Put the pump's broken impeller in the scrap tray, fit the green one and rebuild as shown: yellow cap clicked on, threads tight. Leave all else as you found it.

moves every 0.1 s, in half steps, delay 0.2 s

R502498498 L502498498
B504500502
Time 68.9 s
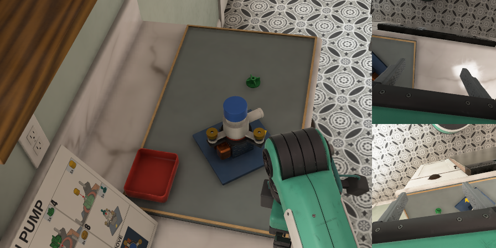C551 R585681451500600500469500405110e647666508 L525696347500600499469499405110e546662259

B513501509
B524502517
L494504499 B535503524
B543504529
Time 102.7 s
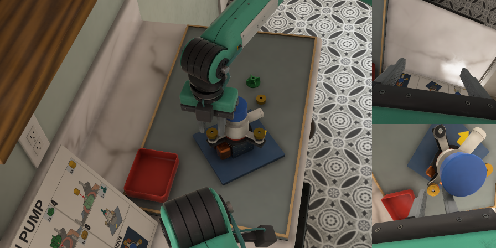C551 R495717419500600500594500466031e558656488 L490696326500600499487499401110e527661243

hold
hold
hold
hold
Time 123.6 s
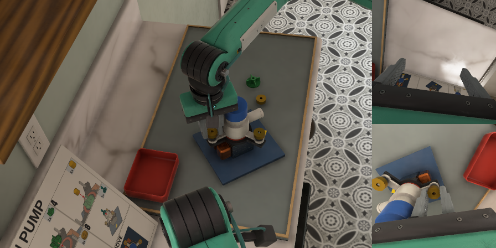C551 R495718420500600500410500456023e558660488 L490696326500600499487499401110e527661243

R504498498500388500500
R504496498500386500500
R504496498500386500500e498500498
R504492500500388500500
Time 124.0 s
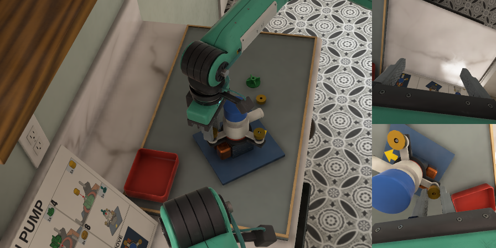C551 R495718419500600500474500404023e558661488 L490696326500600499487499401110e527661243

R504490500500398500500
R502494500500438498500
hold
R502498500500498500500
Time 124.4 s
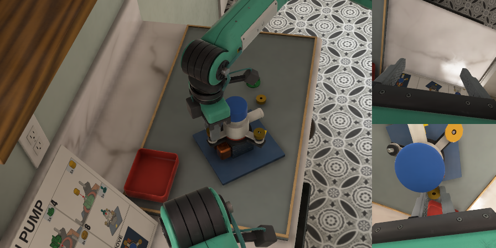C551 R495717419500600500550500414023e558660488 L490696326500600499487499401110e527661243

hold
hold
hold
hold
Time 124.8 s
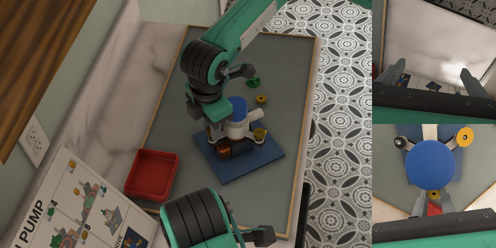C551 R495717419500600500551500414023e558660488 L490696326500600499487499401110e527661243

hold
R502480500500502500500
R502462500500508500500
R502456500500532500500
R498462500500560500500
R484478506500576500500
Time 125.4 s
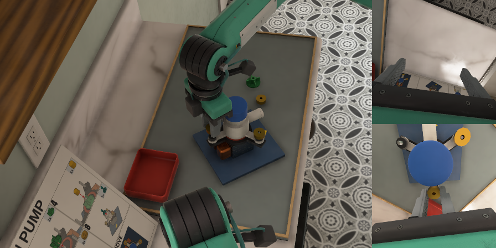C551 R495712419500600500546500411023e558658488 L490696326500600499487499401110e527661243

R468496514500584500500
R458508519500594500500
R456516519502602500500e484502482
R460522517502604500500e484502480
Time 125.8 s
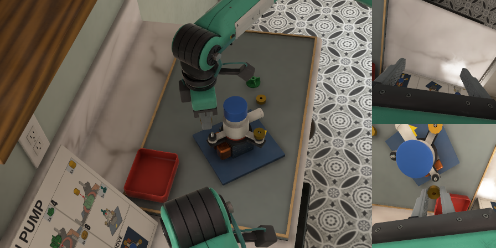C551 R489709422501600500480500402023e556657486 L490696326500600499487499401110e527661243

R464528515500604502500
R468536512500604502500
R470540512500604502500
R474546512502604500500
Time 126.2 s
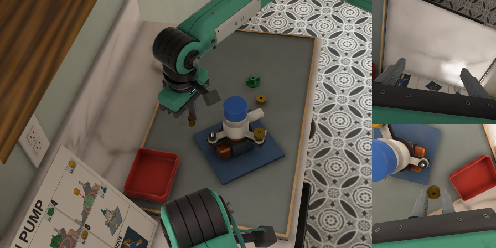C551 R481715425500600500422500437023e554659484 L490696326500600499487499401110e527661243

R472544512502606500500
R474544510500606502500
R476546510500600502500
R484552508500570500500
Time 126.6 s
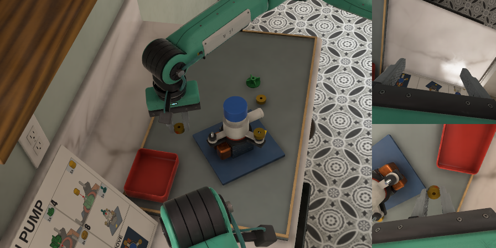C551 R474725428501600500401501512023e551664481 L490696326500600499487499401110e527661243

R492554504500536502500e488520484
R498546502502514502500e496516490
R502530502
R504516500500500500500
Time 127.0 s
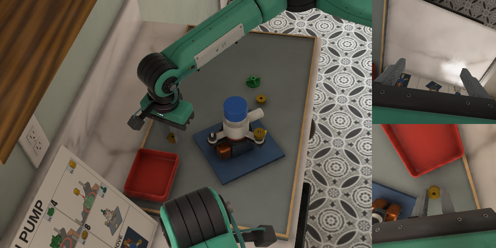C551 R471736430500600500415500553023e550669479 L490696326500600499487499401110e527661243

R502506500500500500510
R502500500500500500508
hold
hold
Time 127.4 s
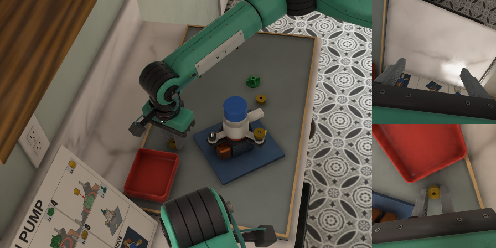C551 R471740430500600500416500554032e550670478 L490696326500600499487499401110e527660243

hold
hold
hold
hold
hold
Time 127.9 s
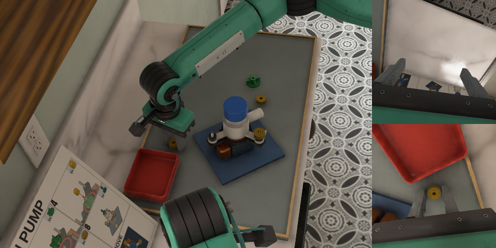C551 R471740430500600500416500554031e550670479 L490696326500600499487499401110e527660243

R502474500500504500500
R504448498500516500500
R516424488500548500500
R532410476500580500500
R545402465500598500500
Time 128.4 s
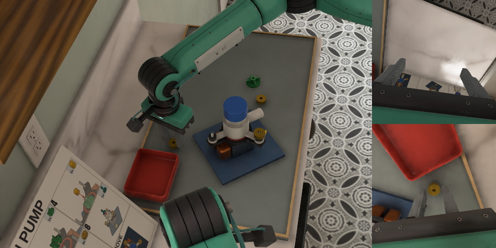C551 R472733430500600500421500562031e550666480 L490696326500600499487499401110e527660243

R557408457500604500500
R569432449500604500500e506464506
R579460441500604498500
R587478439500604498500
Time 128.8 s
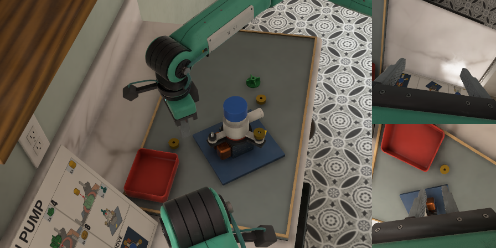C551 R481713421499600500483500599031e553657483 L490696326500600499487499401110e527661243

R595488441500602498500
R603492462500602498500
R612494486500604498500
R604494504500594498500e533488534
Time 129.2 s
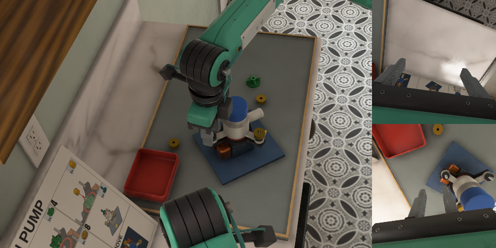C551 R500709408500600500556500583031e555654485 L490696326500600499487499401110e527661243

R586496515500580498500
R554496531500570498500
R521498548500562498500
R505506544500552498500
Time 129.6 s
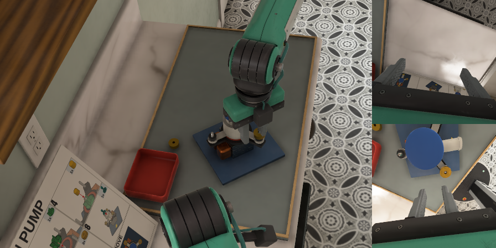C551 R520708409499600500595501530031e564652493 L491696326500600499487499401110e527661243

R502514526500538500500
R502512510500520500500
hold
hold
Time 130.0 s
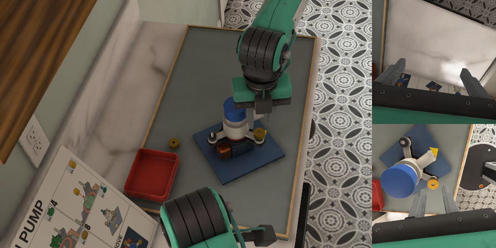C551 R521710417500600500600500496031e569654497 L490696326500600499487499401110e527661243

R502498498500500500500
R502500500
R500516500500506500500
R500534500500512500500
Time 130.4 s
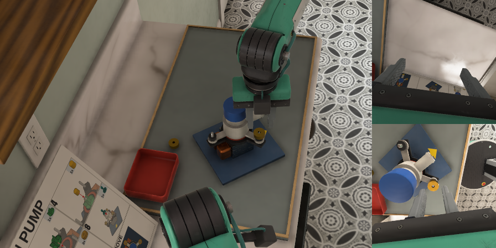C551 R521710417500600500600500495031e568654497 L490696326500600499487499401110e527661243

R500540500500512500500
R500534500
R500522498e496504498
R502510498502502500469
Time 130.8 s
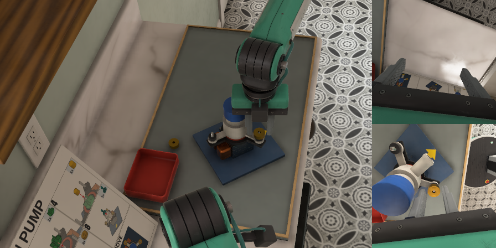C551 R521718417500600500599500487031e568658497 L490696326500600499487499401110e527661243

hold
R502498500500500500500
hold
hold
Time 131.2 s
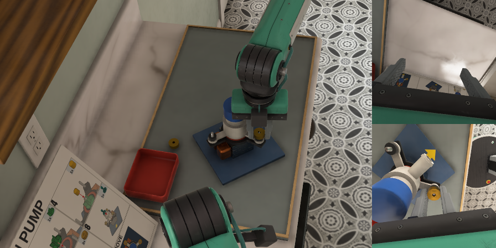C551 R521720417501600500599499487024e567657497 L490696326500600499487499401110e527660243

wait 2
R502498500500452502500
R502498500500404502500
R502498500500386500500
R502498500500386500500e498498498
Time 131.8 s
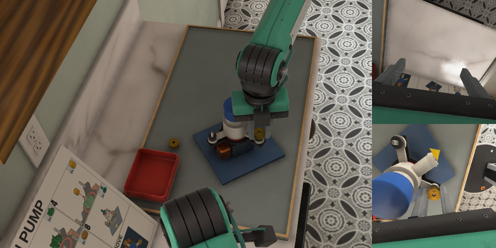C551 R521720417500600500595500532023e568658497 L490696326500600499487499401110e527660243

R502498500498386500500
R500498500498384500500
R500498500500386500500
R500498500500386500500e498496500
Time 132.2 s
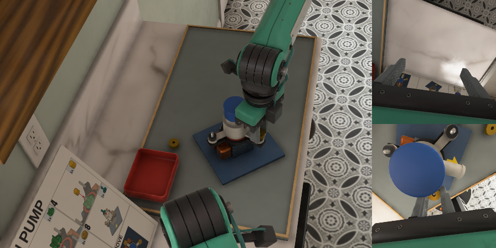C551 R521720417500600500547500588023e568658497 L490696326500600499487499401110e527661243

R500498500498386500500
R500498500498386500500
R500498500498386502500
R500498500498386502500e500502500
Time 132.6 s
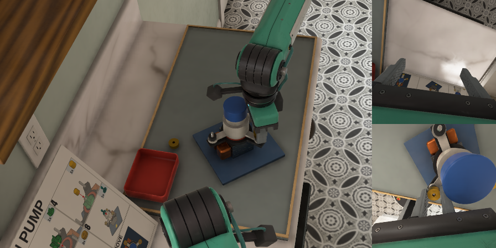C551 R521720417500600500464500593023e567658497 L490696326500600499487499401110e527661243

R502498500498386500500
R502498500498386500500
R502498500498384500500e500502500
R502498500498384500500
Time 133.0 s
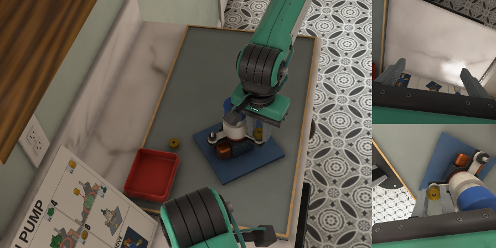C551 R521720417500600500406500534023e568659497 L490696326500600499487499401110e527660243

R502498500498386500500
R502498500498386500500e498496496
R502498500500386500500
R502498500500386500500
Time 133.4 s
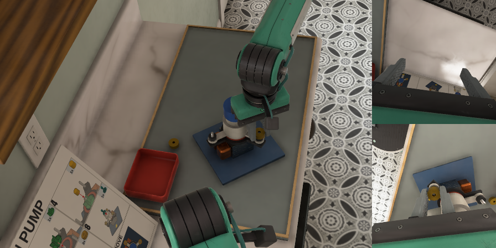C551 R521720417500600500413500451023e568658497 L490696326500600499487499401110e527661243

R502498500500386500500
R502498500500384500500
R502496500500386500500e496496496
R502496500500386500500
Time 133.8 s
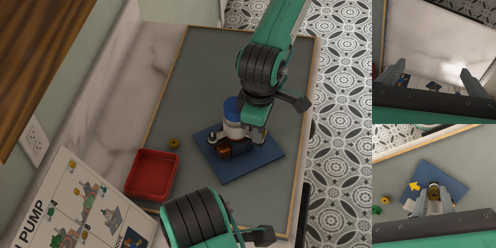C551 R521720417500600500481500402023e568659497 L490696326500600499487499401110e527661243

R502496500500386500500
R502496500498394500500
R502496500500432500500
hold
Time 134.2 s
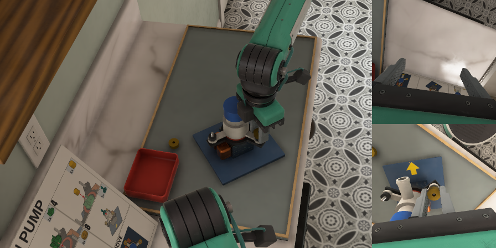C551 R521720417500600500565500424023e568659497 L490696326500600499487499401110e527661243

hold
R502498500500500500500
hold
R502498500500500500510
R502498500500500500507
hold
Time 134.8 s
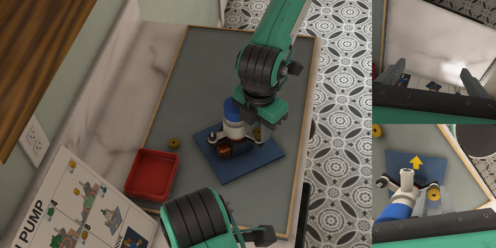C551 R521720417500600500568500427023e568659497 L490696326500600499487499401110e527661243

hold
R502498500500508500500
R502498500500550500500e498494498
R502498500500594500500
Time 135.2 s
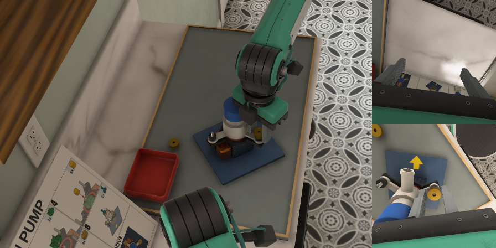C551 R521719417500600500568500426030e568659497 L490696326500600499487499401110e527661243

R502498500500616500500
R502500500500620500500e498502498
R502498498500620500500
R502498498500620500500
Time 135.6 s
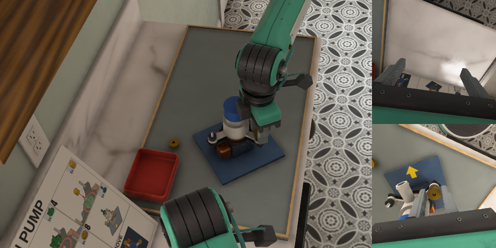C551 R521720417500600500494500400030e568659497 L490696326500600499487499401110e527661243

R504498500500618500500e500496500
R502498500500618500500
R502498500502620500500
R502500500502620500500e498500500
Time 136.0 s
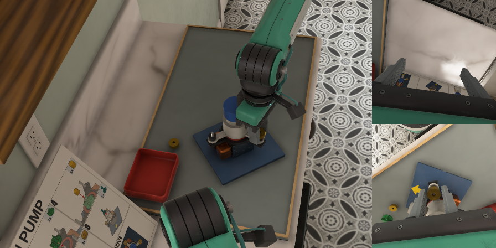C551 R521719417500600500418500442030e568658497 L490696326500600499487499401110e527660243

R502498500500618500500
R502498500500618500500
R502498500500620500500e498500498
R502498498500620500500
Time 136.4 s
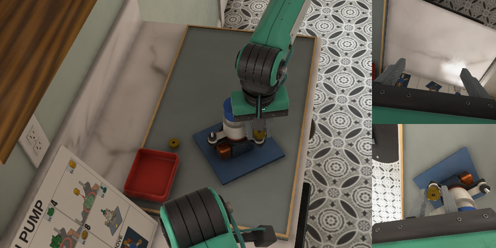C551 R521719417500600500401500517030e568659497 L490696326500600499487499401110e527661243

R504498500500620500500
R504498500502620500500e496496496
R502498500502618500500
R502498498500618500500
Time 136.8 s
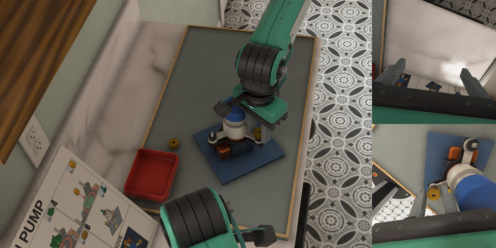C551 R521719417500600500453500588030e568658497 L490696326500600499487499401110e527661243

R502498500500620500500e498500498
R502498500502616500500
R502498500502590500500
R502500500500560500470
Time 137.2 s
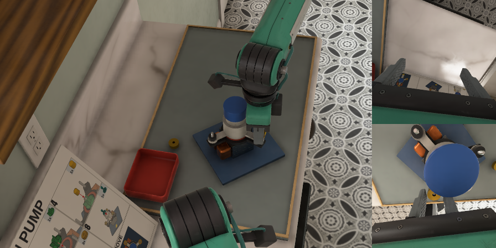C551 R521719417500600500548500588030e568658497 L490696326500600499487499401110e527660243

R502500500500532500500
hold
hold
R502498500500492500500
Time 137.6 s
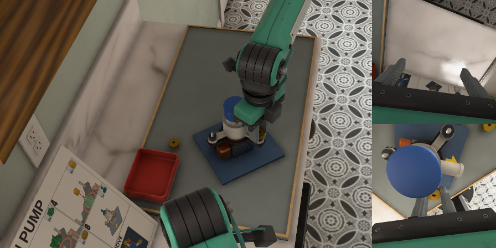C551 R521719417500600500571500570023e568658497 L490696326500600499487499401110e527660243

R502498500500452500500e498494498
R502498500500410500500
R502498500500390500500
R502498500498388500500
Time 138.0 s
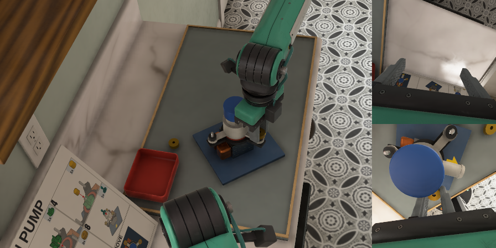C551 R521719417500600500543500590023e568657497 L490696326500600499487499401110e527661243

R502498500498388500500e498500498
R502498500498386500500
R502498500498386500500
R502498500498388500500e500502500
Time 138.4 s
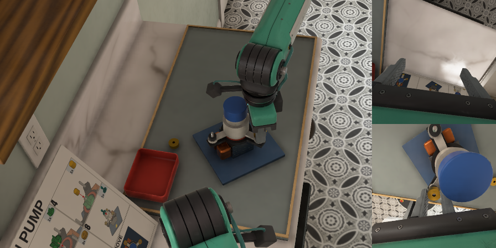C551 R521719417500600500460500592023e567658497 L490696326500600499487499401110e527660243

R502498500498388500500
R502498500498386500500
R502498502498386500500e502500502
R502498502498388500500
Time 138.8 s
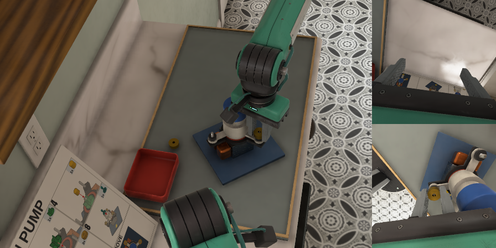C551 R521719417500600500409500541023e568658497 L490696326500600499487499401110e527661243

R502498502498388500500
R502498502500386500500e496500496
R500498502500386500500
R500498502500388500500
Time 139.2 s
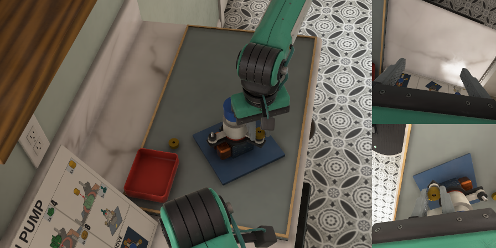C551 R521719417500600500409500458023e568658497 L490696326500600499487499401110e527661243

R500498502500388500500
R500498500500388500500e496498496
R500498500500386500500
R500498500500386500500
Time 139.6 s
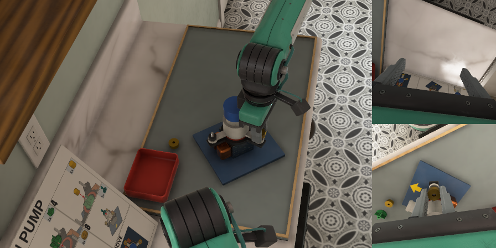C551 R521719417500600500481500402023e568659497 L490696326500600499487499401110e527661243

R500498500498386500500e498502498
R500498500498396500500
R500498500500434500500
R500498500500476500500
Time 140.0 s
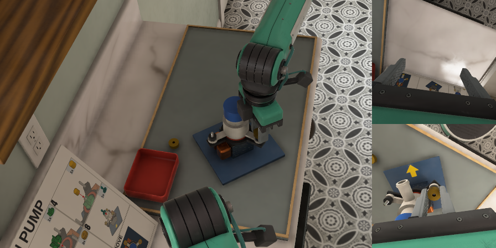C551 R521719417500600500560500420023e568659497 L490696326500600499487499401110e527660243

hold
hold
R500498500500502500510
R500498498500502500507
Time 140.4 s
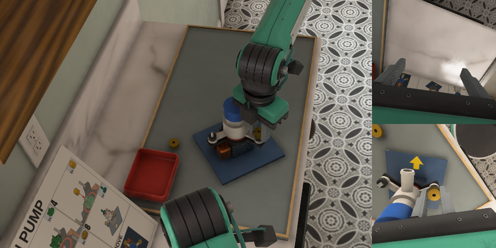C551 R521719417500600501568500427023e568659497 L490696326500600499487499401110e527660243

hold
hold
R504498500500508500500
R504498500500550500500
